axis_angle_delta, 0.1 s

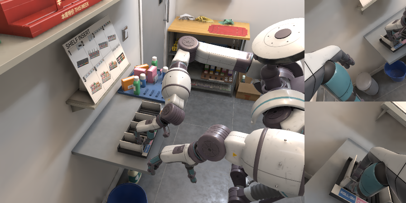R 659 237 72, 12 0 -99, 99 4 12, 1, tips 21 47 153, 29 69 154, 6 69 154. L 438 506 262, 0 0 -100, -100 0 0, 119, tips 22 14 152, 30 -130 154, 6 -130 154. Base. Camera 342 1014 972, 26 -75 -61, -95 -33 0

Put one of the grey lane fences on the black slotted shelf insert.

right gripper: 0.2; thumb: 0.0 -0.1 0.0; index: 0.0 0.0 -0.1; middle: 0.0 0.1 0.0
base: 0.0 0.0 0.0
